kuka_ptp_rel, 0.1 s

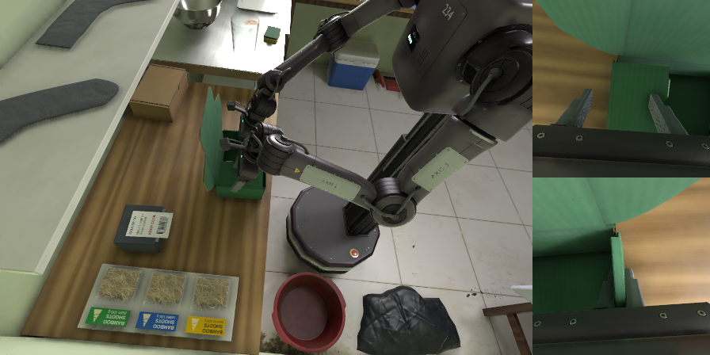R joints 37 16 -62 68 -33 -56 90, 571 -46 30, 42 -1 -91, -1 -100 1, 9. L joints 21 21 -22 88 -61 -69 83, 559 169 117, 37 0 -93, 0 -100 0, 75. Torso joints 878. Base. Camera 527 607 824, -8 -53 -85, -100 -1 10

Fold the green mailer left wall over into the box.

R: GRIP(5.8)
L: PTP_REL {A1 0.04, A2 0.82, A3 -1.99, A4 -0.88, A5 3.03, A6 1.39, A7 -1.20}
